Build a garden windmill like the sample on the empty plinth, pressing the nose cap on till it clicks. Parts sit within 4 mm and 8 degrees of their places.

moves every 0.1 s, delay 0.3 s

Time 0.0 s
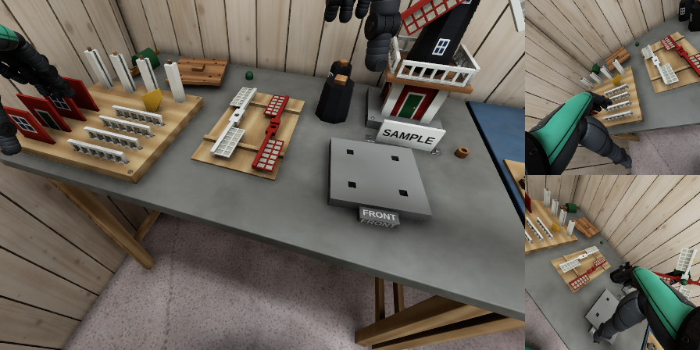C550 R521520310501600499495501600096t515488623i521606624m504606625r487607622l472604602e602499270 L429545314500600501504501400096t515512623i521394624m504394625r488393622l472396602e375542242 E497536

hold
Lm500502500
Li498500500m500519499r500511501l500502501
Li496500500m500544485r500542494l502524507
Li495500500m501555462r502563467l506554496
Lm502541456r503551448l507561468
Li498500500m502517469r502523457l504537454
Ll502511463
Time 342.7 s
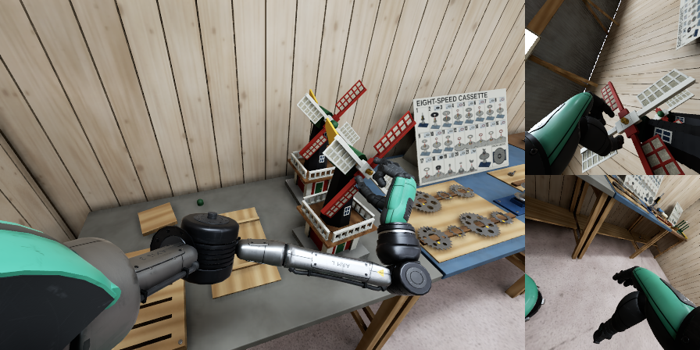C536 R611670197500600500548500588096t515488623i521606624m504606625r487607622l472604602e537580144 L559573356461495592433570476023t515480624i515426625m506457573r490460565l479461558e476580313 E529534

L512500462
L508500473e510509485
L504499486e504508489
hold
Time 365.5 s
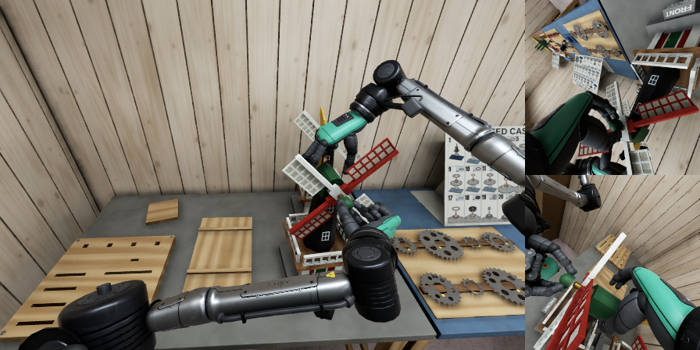C533 R539573367500600500401500485067t515506624i524588625m506589625r490540566l479539560e587544299 L543578343484498599415449485018t515469624i523437625m506436625r490457556l478459551e451582287 E497531

L498500504e497491506
L499500504e498495504
L500500504
hold
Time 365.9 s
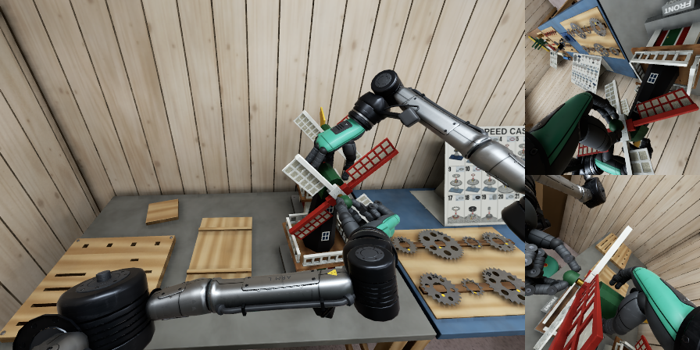C533 R540578367500600500401500485068t515505624i524588625m507589625r490540567l479539560e588546298 L543578344482496598416449483018t515469624i523437625m505436625r490457556l478459551e451579290 E497531

L500499501
Lt501480493i498511496
hold
Rt500504500i500497500m500497500
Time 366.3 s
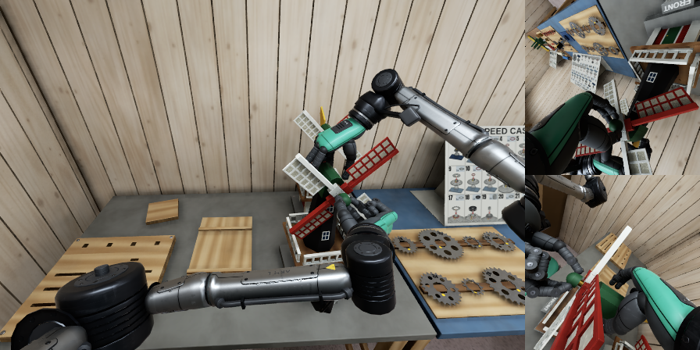C533 R540577367500600500401500485068t515505624i524588625m507589625r490540567l479539560e588546298 L543578346482496598416449483018t515469624i523437625m505436625r490457556l478459551e451577291 E497531

Rt500506500i500495500m500495500
Rt500506500i500495500
Rt500505500i500495500m500495500
Rt500504500i500495500m500495500
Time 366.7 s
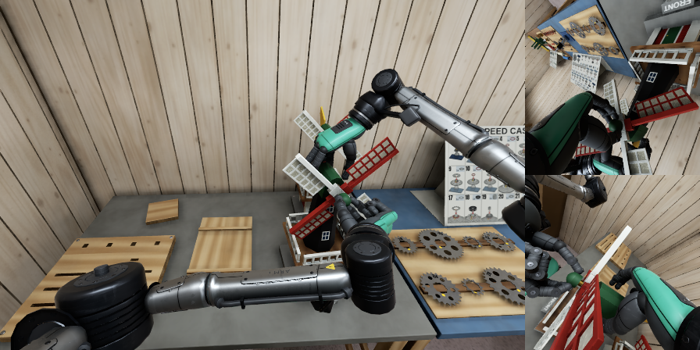C533 R540577367500600500401500485065t515507624i524587625m507587625r490540567l479539560e588546298 L543578346482497598416449483018t515469624i523437625m505436625r490457556l478459551e451577291 E497531

Rt500504500i500495500m500495500
Rt500504500i500495500m500495500
Rt500504500i500495500m500495500
Rt500504500i500499500m500495500
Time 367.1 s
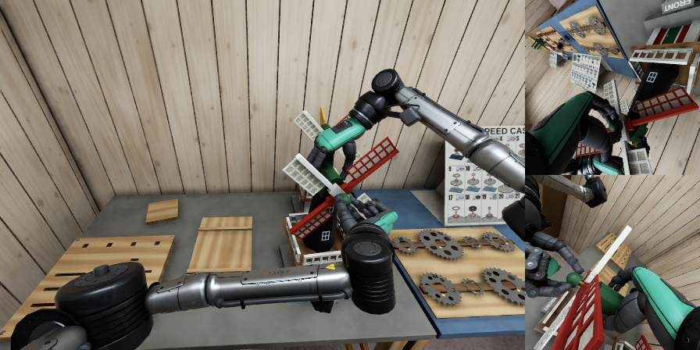C533 R540577367500600500401500485054t515513624i524581625m507582625r490540567l479539560e588546298 L543578346482497598416449483018t515469624i523437625m505436625r490457556l478459551e451577291 E497531

Ri500498500m500498500r500500499
Rt501513498i499494499m499495498r500500497l500500498
Rt501521496i499490498m499491497l500500497
Rt501521496i499490498m499490497r500500497
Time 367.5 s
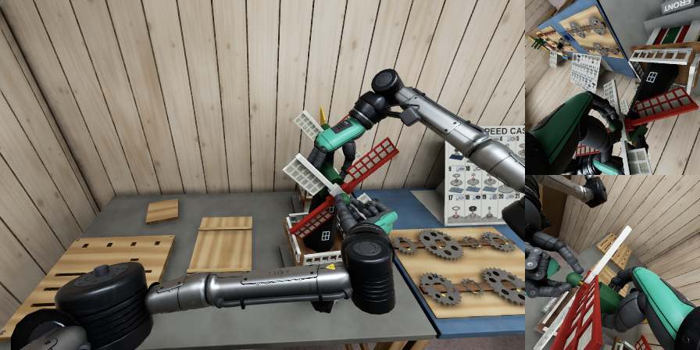C533 R540577367500600500401500485047t515515624i524577625m507577626r490540567l479539560e588546298 L543578346482497598416449483018t514469624i523437625m505436625r490457556l478459551e451577291 E497531

Rt501522495i499488498m500489497r500500497l501500497 L500499501
Rr500500497 L499499503
Rr500500497l501501498 L499500504
Rt502522496r500500497l500500498 L499500504
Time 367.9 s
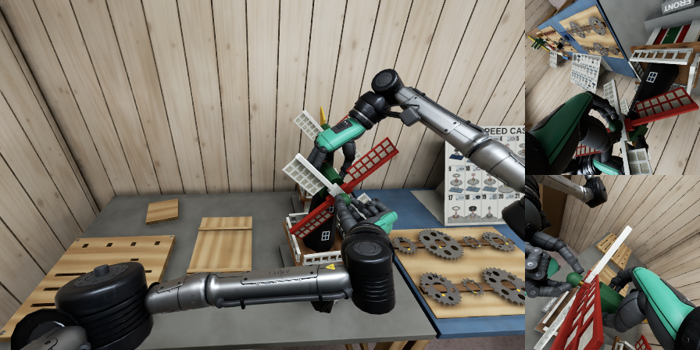C533 R540577367500600500401500485045t515517624i524576625m506577625r490540563l479539557e588546298 L543578346482497598416449483018t514469624i523437625m505436625r490457556l478459551e451577291 E497531

R500500499 L499500504
R500500498r500501497l500500498 L499500505
R500500497 L498500507
R500500496 L498499508
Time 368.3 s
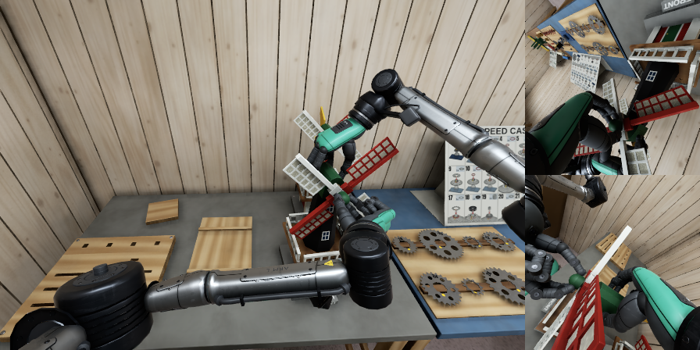C533 R540577367500600500401500485045t515517624i524576625m506577625r490540560l479539554e588546298 L543578347482497598416449483018t515469624i523437625m505436625r490457556l478459551e450577291 E497531

Rr499501499l500501499 L498499507i499509497m500510496
R500500498 L498499504
R500500499t507522495r500501499l500501499 L498499500
R500500501 L499500496
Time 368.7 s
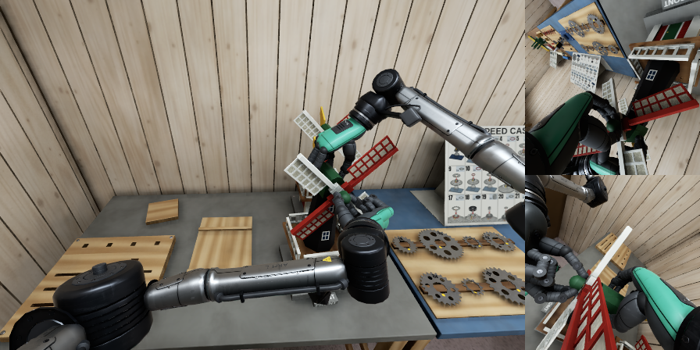C533 R540577367500600500401500486044t512517624i523576625m506577625r490541557l479540552e589546298 L543578349483497598415449483016t515468624i523439624m505436625r490457556l478459551e450577291 E497531

L500500495
R500500501r499502499l500501499 L501499494
R500500501 L501499495
hold
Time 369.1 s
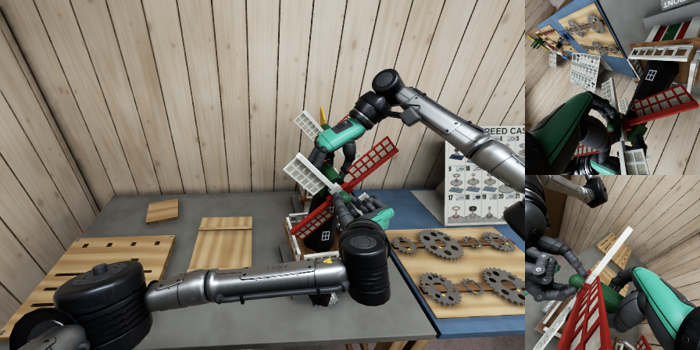C533 R540577367500600500401500485044t515517624i524576625m507576625r490542556l478541551e588546298 L543578348482497598416449483016t515469624i523439624m506436625r490457556l478459551e450577291 E497531

hold
hold
L500499502
L500499503
L499500503
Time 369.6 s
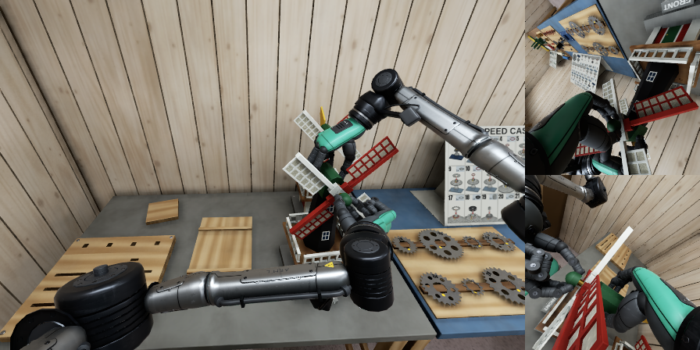C533 R540577367500600500401500485044t515517624i524576625m507576625r490543556l478542550e588546298 L543578347482497598416449483016t515469624i523439624m506436625r490457556l478459551e450577291 E497531

L499500503t501486495i499506498m500508497
Lt500495499i500502500m500503499
Lt500501500i500499500m500499500
Lt500501500i500499500
